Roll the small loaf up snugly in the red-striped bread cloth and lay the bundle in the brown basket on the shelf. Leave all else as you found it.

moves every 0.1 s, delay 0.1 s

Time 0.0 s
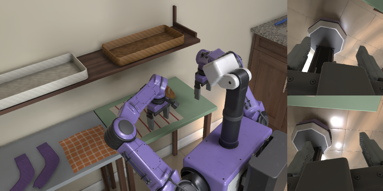C537 R563739572500600500569500573094e570650495 L502733511500600500569500573094e468674435

hold
L493507494502500502500
L482519485506500506500
L472530476509500509500
L467536470511500511500
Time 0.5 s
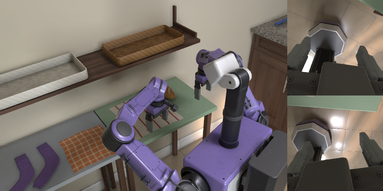C537 R563739572500600500569500573094e570650495 L499736509496600503569500573094e467674432

L465538468511500511500
L465538468511500512500
L465538468511500512500
L465538468511500512500
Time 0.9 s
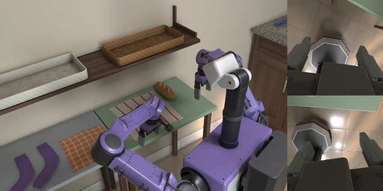C537 R563739572500600500569500573094e570650495 L488748499484598515568500573094e459677420

L465539467511500512500
L465538467511500511500
L473531474509500509500
L484519483
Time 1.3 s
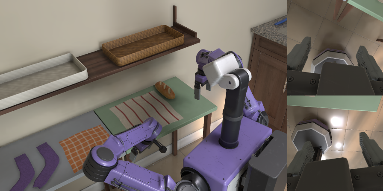C537 R563739572500600500569500573094e570650495 L477761489471592527568500573094e453680408

L493509492503500503500
hold
hold
hold
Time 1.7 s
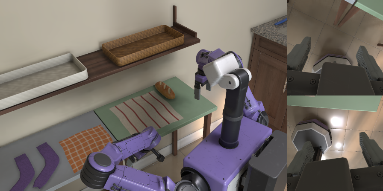C537 R563739572500600500569500573094e570650495 L474764486468590530568500573094e452682403

hold
B504500497
B515500489
B529499478
R498502503 L498501504 B543499469
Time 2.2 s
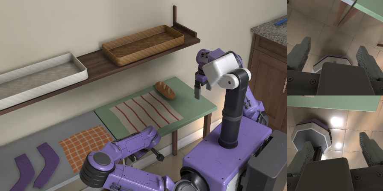C537 R563739573500600500570500572094e569650497 L473764488468590531569500572094e450682406

B552498463
L499501503 B558498458
R501500500 L501500501500501500500 B560498456
R502500500 B558498459
